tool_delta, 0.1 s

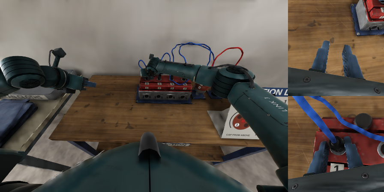R 21 400 567, -14 76 63, 97 -1 23, 29. L -246 280 342, 22 71 67, 95 1 -32, 25. Base. Head 2 47. Camera 573, 0 73 69, 100 0 0

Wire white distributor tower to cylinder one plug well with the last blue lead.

R499501494500500500500 L500500500 B500500500
